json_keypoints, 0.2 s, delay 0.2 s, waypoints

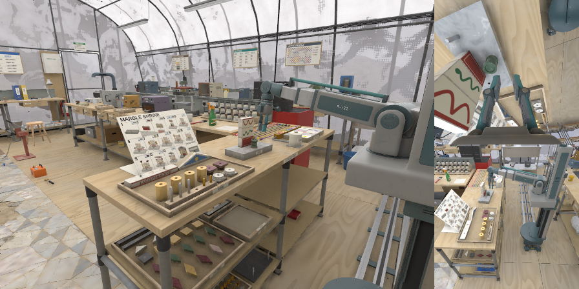R 653 -59 1023, 5 16 -99, -94 34 1, 25. Base. Camera -16 1086 1294, 64 -72 -27, -75 -66 0
{"arm": {"points": [647.1, -78.4, 1141.1, 673.8, -66.7, 1022.6, 631.6, -51.5, 1023.0]}, "base": [0.0, 0.0, 0.000]}

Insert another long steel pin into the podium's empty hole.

{"arm": {"points": [621.1, 44.6, 1139.0, 648.9, 47.0, 1020.1, 612.2, 72.8, 1020.5]}, "base": [-0.1, -0.6, 0.000]}
